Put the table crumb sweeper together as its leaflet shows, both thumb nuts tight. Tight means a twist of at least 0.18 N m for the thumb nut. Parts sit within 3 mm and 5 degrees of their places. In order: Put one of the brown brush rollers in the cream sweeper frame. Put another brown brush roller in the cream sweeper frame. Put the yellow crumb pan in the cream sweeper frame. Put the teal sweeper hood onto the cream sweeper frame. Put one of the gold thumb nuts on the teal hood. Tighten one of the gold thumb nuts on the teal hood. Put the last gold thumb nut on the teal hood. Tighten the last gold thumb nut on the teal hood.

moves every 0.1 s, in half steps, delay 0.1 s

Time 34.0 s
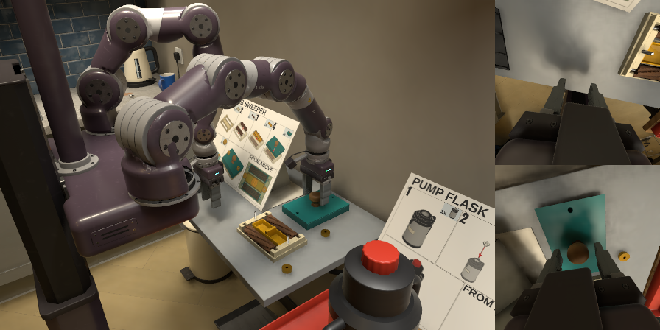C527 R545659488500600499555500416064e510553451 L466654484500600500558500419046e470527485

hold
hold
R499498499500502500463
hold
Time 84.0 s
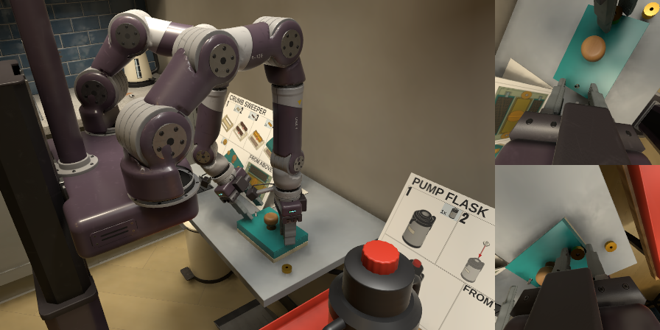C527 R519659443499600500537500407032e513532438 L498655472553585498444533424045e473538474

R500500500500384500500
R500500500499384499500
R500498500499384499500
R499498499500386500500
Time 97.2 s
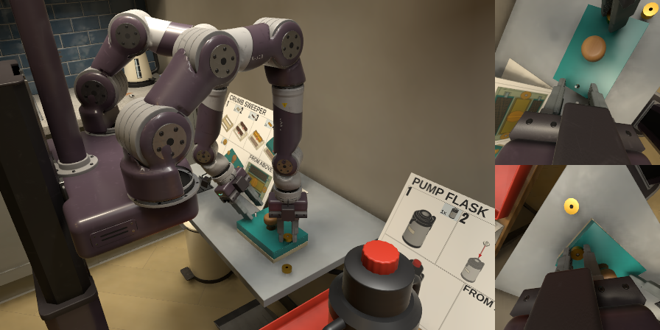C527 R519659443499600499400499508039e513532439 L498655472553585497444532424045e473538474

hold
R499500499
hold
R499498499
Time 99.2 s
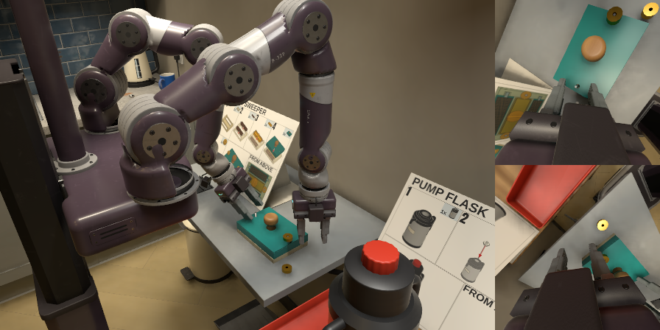C527 R534650428500600501400500499044e525523424 L499655472553585497444532424045e473538474

R558494439497490500500
R572486425497488497500
R565494432499488499500
R556496446499490499500
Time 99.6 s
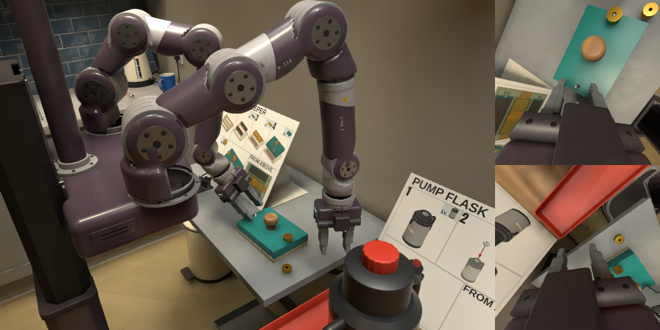C527 R547649416500600500400500492044e529524411 L498655472553585497444532424045e473538474

R543496458499492499500
R531496469499494499500
R515496484e503506489 Le517510498
Re500502497 Le530512497
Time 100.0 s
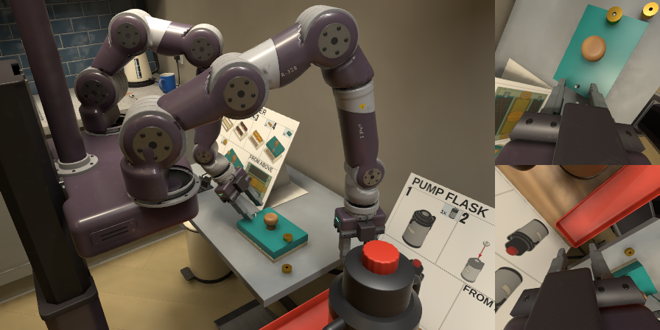C527 R554649409500600500401500488044e531525406 L498655472553585497444532424045e473538474

R499498501e499498501 Le533512497
Re500500503 Le533514497
Re500500503 Le530514497
Re500500500 L500504500e527514497
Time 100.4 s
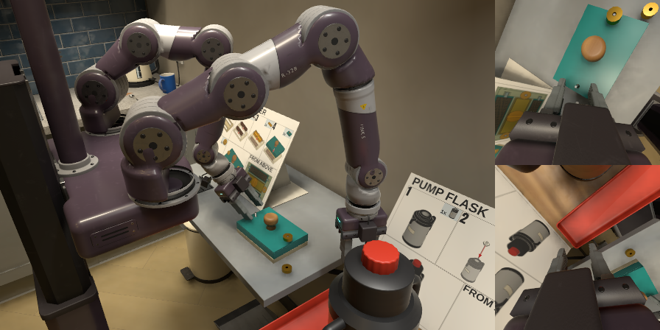C527 R554649409500600500401500488044e531525406 L498655472552585497444532424045e480539474

L500488497e512496495
Re501500499 L502466493e498470491
L514452471497502500500
L525452442494504505500
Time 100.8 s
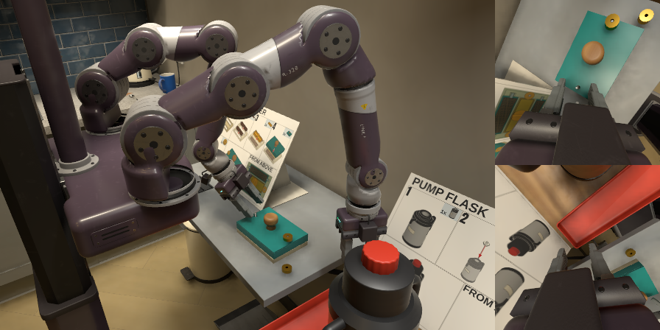C527 R554649409500600500401500488044e531525406 L500650469553585496443532424046e481533471

L537466417495506513500
L544482403496506520500
L544502400497504530500
L539516404500502541500
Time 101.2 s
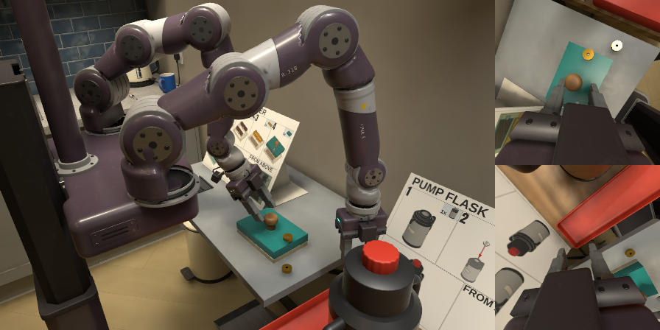C527 R554649409500600500401500488044e531525406 L508646450540591492437521425046e477525457

L528518428503502535500
L515512454502502523500
L506510468499502514500
L504508475501500510500
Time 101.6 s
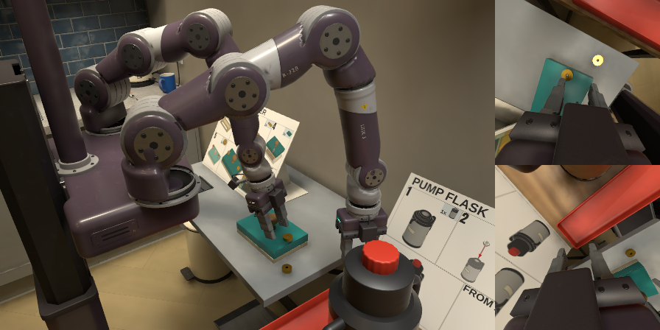C527 R555649409500600500401500488044e531525406 L513650439523597493434510426046e478528451

L506510480504500507500
L506510480504500507500
L505510479504500507500
L504512475504500510500
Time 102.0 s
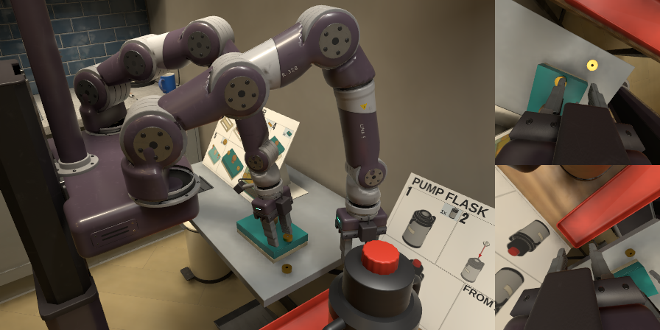C527 R554649409500600500401500488044e531525406 L514652435516599495433507426046e479531448

L509522465505500514500
L510528455506500519500
L510524461505500517500
L505514476502500509500
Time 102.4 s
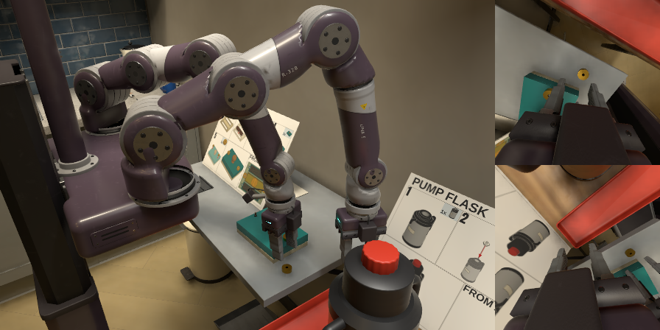C527 R554649409500600500401500488044e531525406 L517657426503600500432502426046e480542442

L500504492500500503500
hold
hold
hold
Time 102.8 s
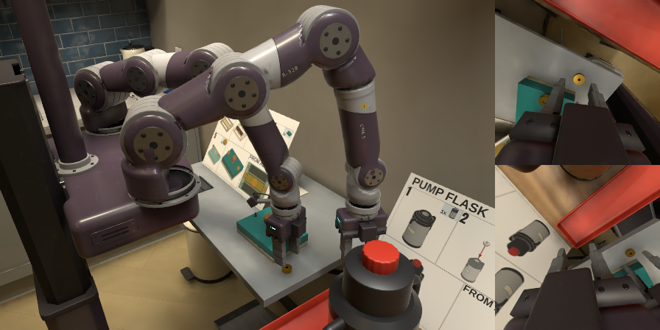C527 R554649409500600500401500488044e531525406 L517658425502600500432501426046e480544442

hold
hold
hold
R497498503
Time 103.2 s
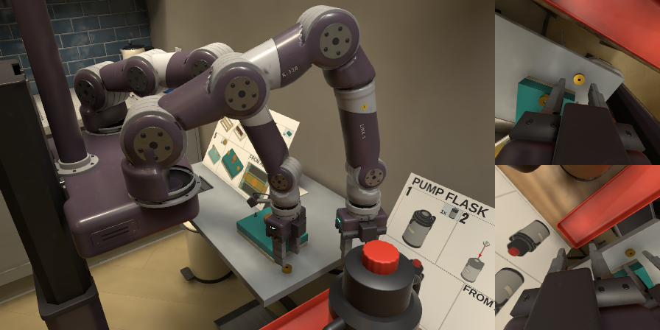C527 R554649409500600500401500488044e531525406 L517658425502600500432501426046e480544442

hold
hold
hold
L497512497501498501500
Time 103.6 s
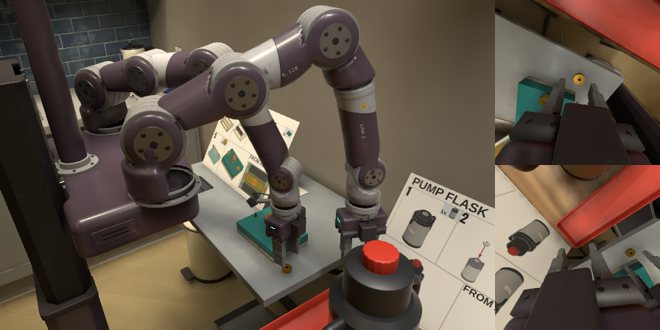C527 R554649409500600500401500488044e531525406 L517658425502600500432501426046e480543442

L496526496
L496536496
L496536498499500501500
L497530500
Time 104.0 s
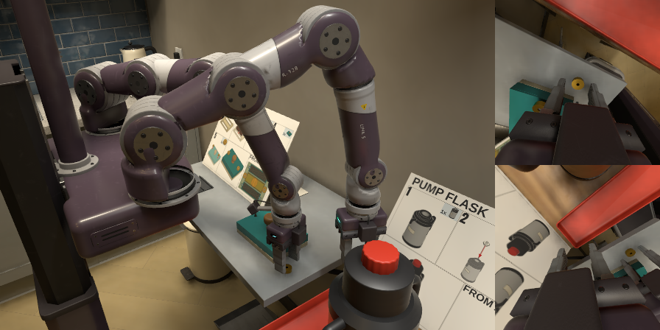C527 R554649409500600500401500488044e531525406 L517664424500600500433501426046e480548441

L499522501
L497512500
hold
hold
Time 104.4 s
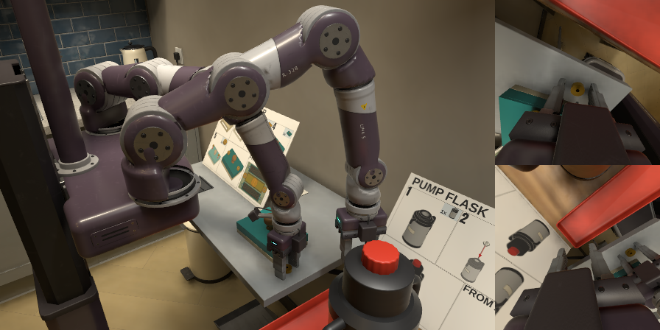C527 R554649409500600500401500488044e531525406 L517668424500600500433500426046e481554441

hold
hold
L499498501501500499469
hold
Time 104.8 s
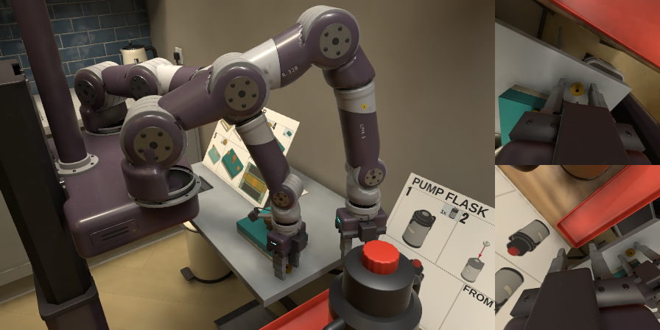C527 R554649409500600500401500488044e531525406 L517668424500600500433500426046e481554441

L497498500500500500500
hold
L497492503
L496470504
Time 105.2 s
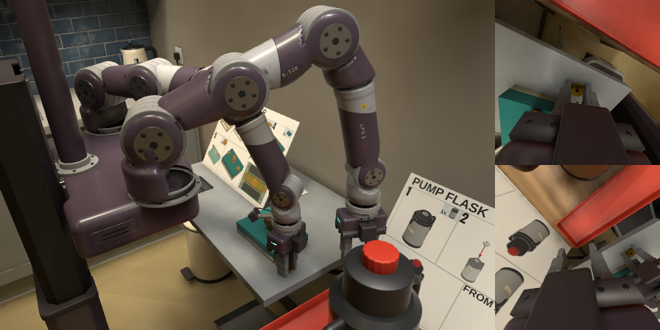C527 R554649409500600500401500488044e531525406 L517668424500600500433500426024e481554441

L493446507500498500500
L482428516500484500500
L472424529500468500500
L464430538500452500500
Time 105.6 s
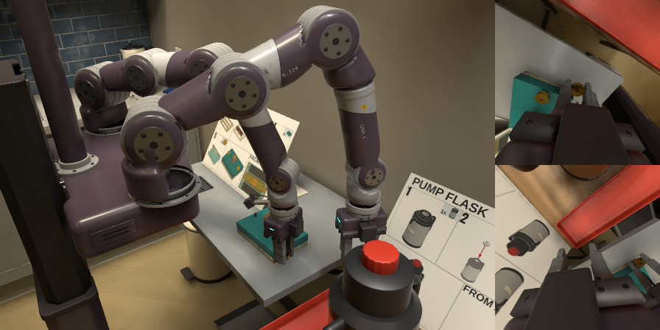C527 R554649409500600500401500488044e531525406 L514655427501600500442500419024e479539443

L459440544501442501500
L457448551501436501500
L459456556500434503500
L465466557499434501500
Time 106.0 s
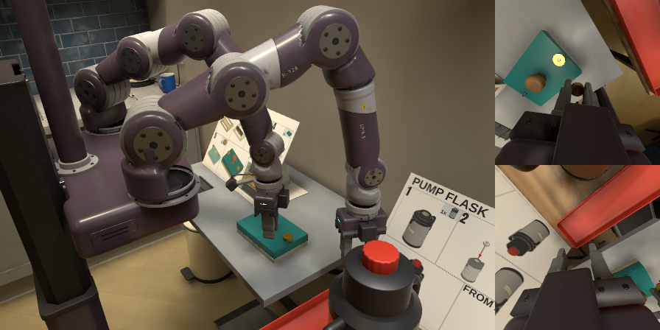C527 R554649409500600500401500488044e531525406 L506644437501600500482500402024e476525449

R494496503501498499500 L469476555500436500500
R480496516502486493500 L474482554501436501500
R462496532502474487500 L477488554501436501500
R449496547501462483500 L478492556500436500500
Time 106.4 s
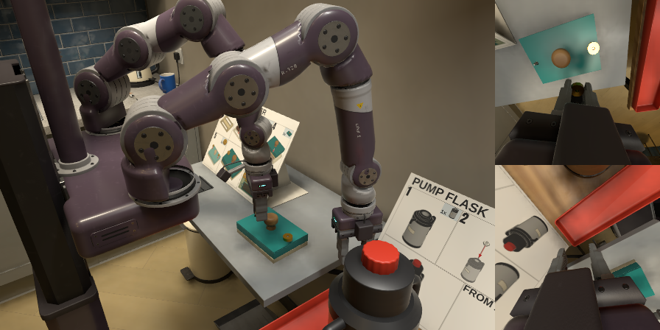C527 R552649411503600501402504481044e530525407 L501641447500600500523500403024e475520454

R440496556502456482500 L479496557500436500500
R435494560501452483500 L482502557500438500500
R435494560503452486500 L488508558501438499500
R438498554510452491500 L492518559501436499500
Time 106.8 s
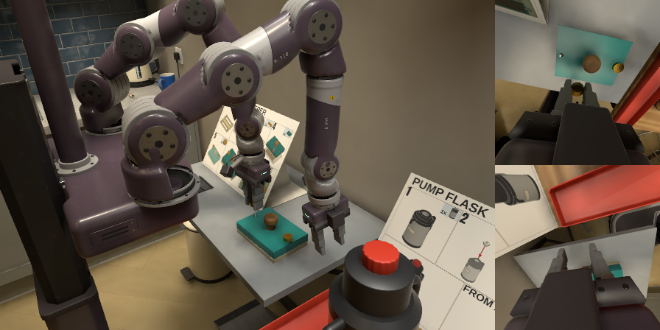C527 R540648422515599505414515451044e526522416 L498641459500600500564500423024e475518462

R441500551520454498500 L496528561500436500500
R443500550528456507500 L503534557500442500500
R444500549533456513500 L507534548501448499500
R443500544539456516500 L506528536501458499500
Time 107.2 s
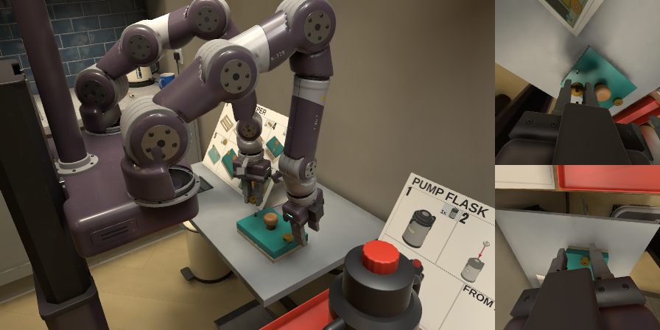C527 R528648433511597524434525429044e524522421 L498647471500600500591500458024e478522471

R443498542539456516500 L503520524501470499500
R445498537536460516500 L504510513500484497500
R452498533533464516500
R462496527526472514500 L499498501500500500500
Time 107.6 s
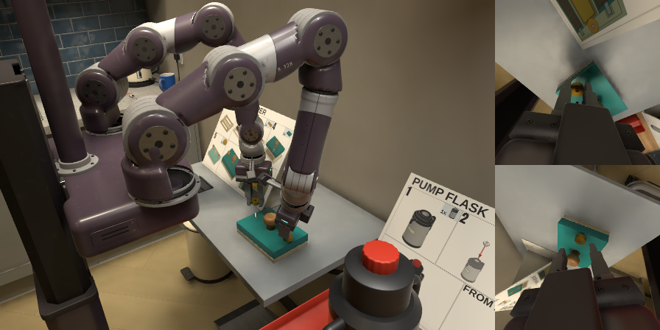C527 R516648443488586550455540420044e529529416 L499651475501600501597499476024e480527475

R471496519519480509500 L497498500
R484498509
R491500502504496502500
hold
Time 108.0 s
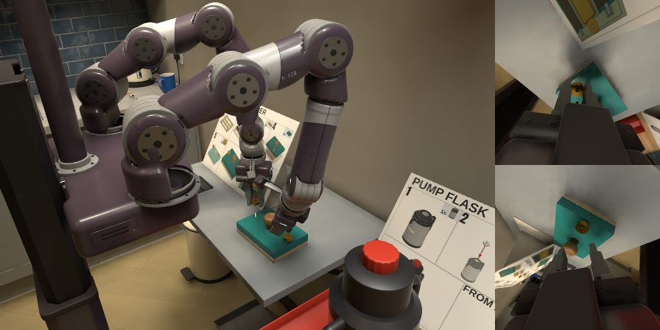C527 R513647445479580556460546420044e531532415 L499651475500600501597500475024e480527475

hold
hold
R499500501 L497500500
R497506503 L496502496
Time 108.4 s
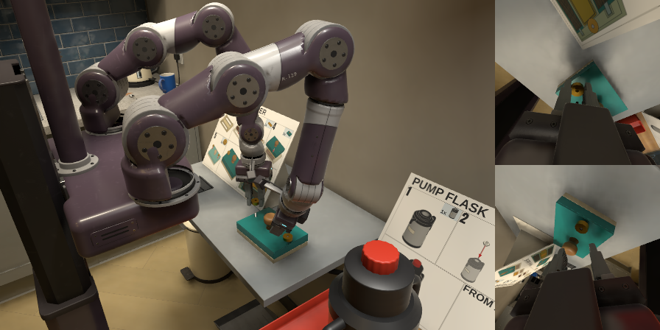C527 R513648445479580556460546420044e531532415 L499651475500600501597500475024e480527475

R496510501500498500500 L496504493
R496510501 L498504491
R497510503 L496504490
R497510503 L495504491
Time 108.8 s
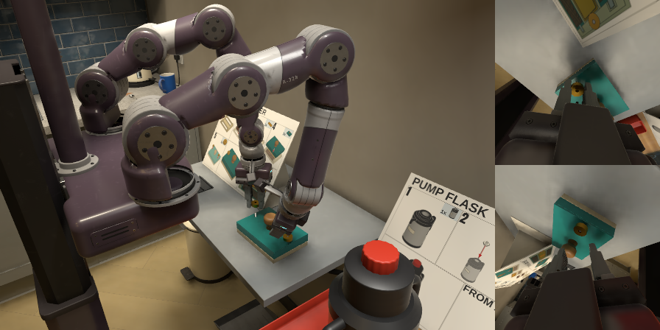C527 R512650446479580556461546420044e532534415 L499652474500600501597500475024e481527474

R496510501 L495506494
R497510500 L496506496
R497510500 L497508497
R499510501 L496508498
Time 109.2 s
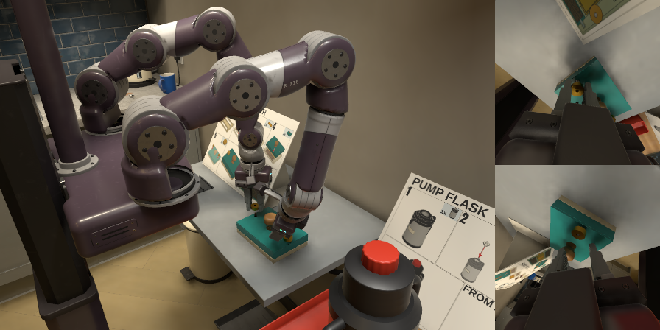C527 R512652446478580556461546420044e532537416 L499654472500600501597500475024e481529473

R497506500 L497508500
R497502500 L497508500
L497510500
L497510500
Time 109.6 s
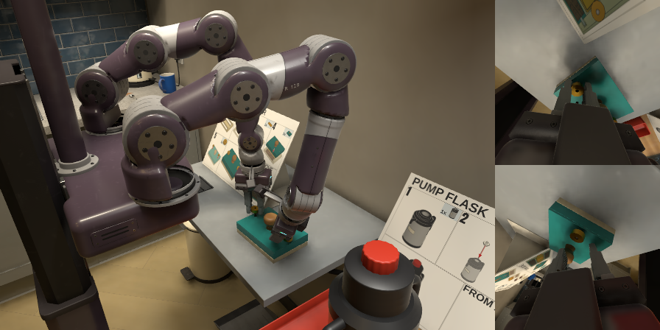C527 R512654446479580556461546420044e533538416 L499656472500600501597500475024e482531473

L499508501
L499508501
L497506500
hold
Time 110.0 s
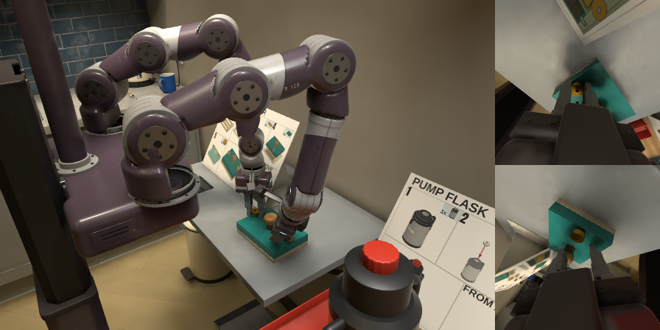C527 R512654446479580556461546420044e533538416 L499658472501600501597500475024e482533473

hold
R496502501 L496500501500548500500
R496504501 L496498501500596500500
R496506501 L496498501501618501500
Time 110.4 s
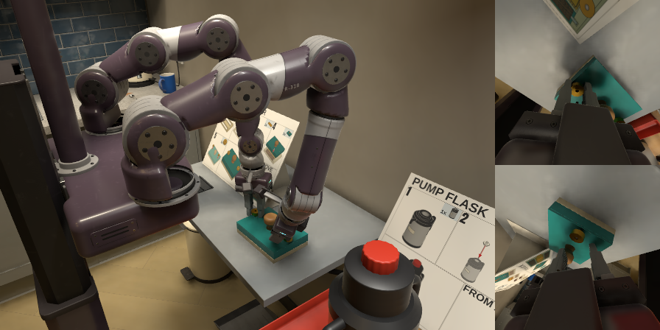C527 R512654446479580556461546420044e533539416 L499658472501600500584500445024e483533473

L497498500501618501500
R497502500 L497498500501618501500
L499498501501620501500
L499498501501618501500
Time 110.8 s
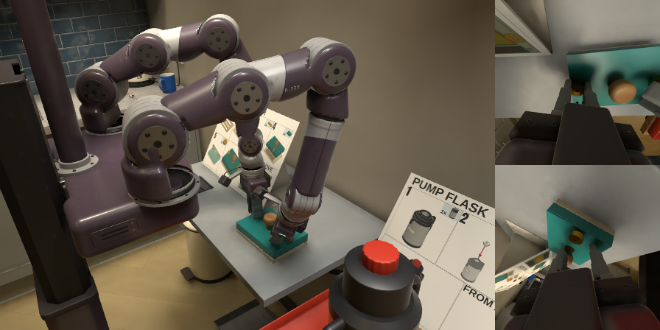C527 R512655446479580556461546420044e533540416 L499658472501600500514500401024e483533473

L499498501503620500500
L499498501503620500500
L499498501503618500500
L499498501503618500500
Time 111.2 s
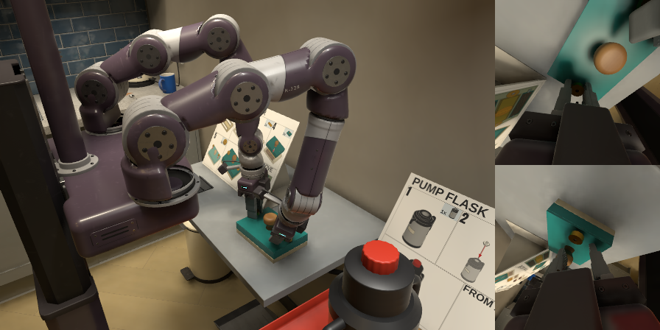C527 R512655446478580556461546420044e533540416 L498658472501600500434501425024e483533473

L499498501503618500500
L499498501501620501500
L500498503501620501500
L500498503501618501500
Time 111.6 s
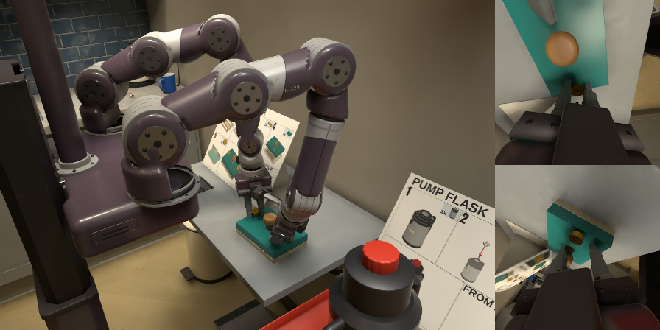C527 R512655446479580556461546420044e533540416 L498658472500600501400500491024e483533473

L499498501501618501500
L499498501501618501500
L499498501501618501500
L499498501501620501500
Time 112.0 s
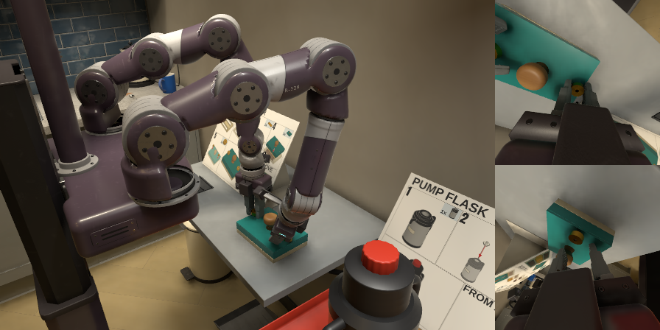C527 R512655446479580556461546420044e533540416 L499658472500600501428500570024e484533473

L499498501501610501500
L499498501501570501500
L499498501500528500500
hold
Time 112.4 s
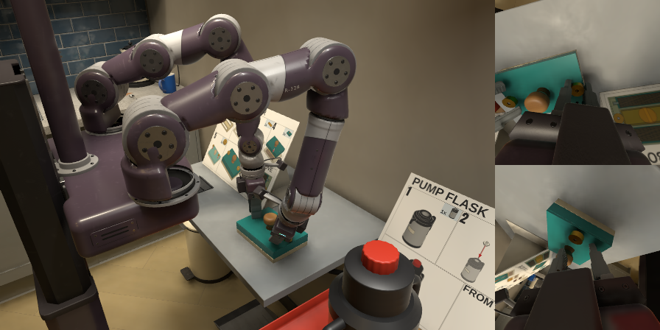C527 R512655446479580556461546420044e533540416 L499658472500600501484500599024e484533473

hold
hold
L499498501500454500510
R497504500 L499498499499406499509
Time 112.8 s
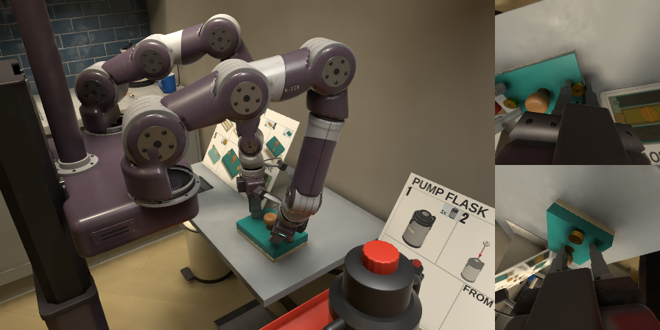C527 R512655446479580556461546420044e533540416 L499658472500600501481500598024e484533473

L499498499499384499500
L499500501500384500500
L499500501500384500500
L499498501499384499500
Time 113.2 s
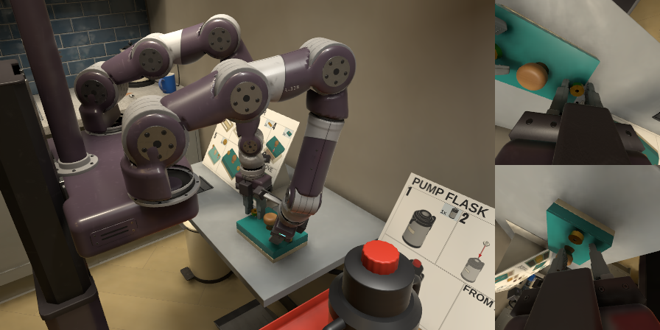C527 R512655446479580556461546420043e533540416 L499658472500600501410500544033e484533473

L499498499499382499500
L497498500500382500500
L497498500500382500500
L499498501499384499500
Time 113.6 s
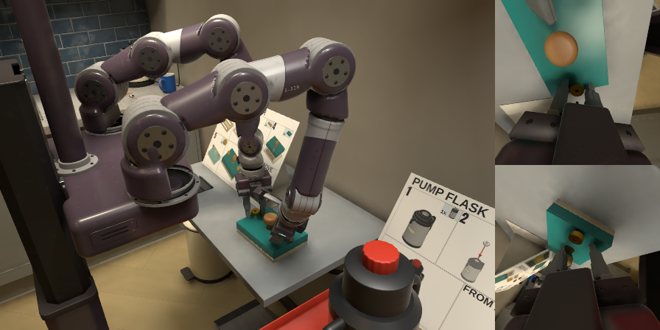C527 R512655446479580556461546420043e533540416 L499658472501600501408501462033e483533473

L497500500499384499500
L497498500500384500500
L499498499500384500500
L500498500499382499500
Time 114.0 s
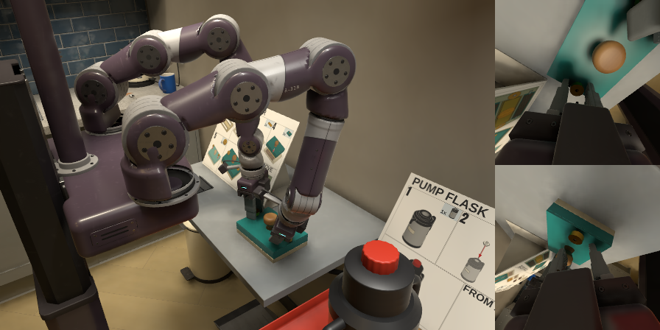C527 R512655446479580556461546420043e533540416 L498658472500600501457501410033e483533473

L499498501499382499500
L497498500499384499500
L497500500499384499500
L497500500499382499500
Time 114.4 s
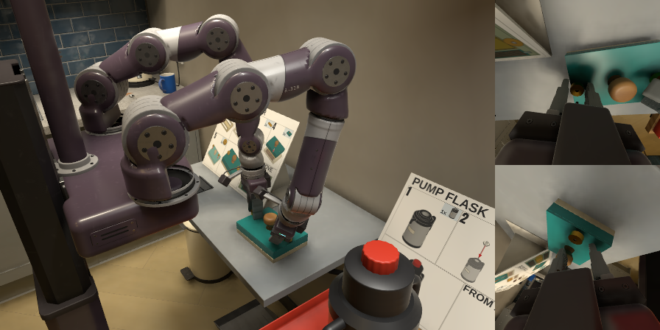C527 R512655446479580556461546420043e533540416 L499658472501600501549501413033e483533473

L497498500497382500500
L497498500499384499500
L499498501499384499500
L497500500499384499500
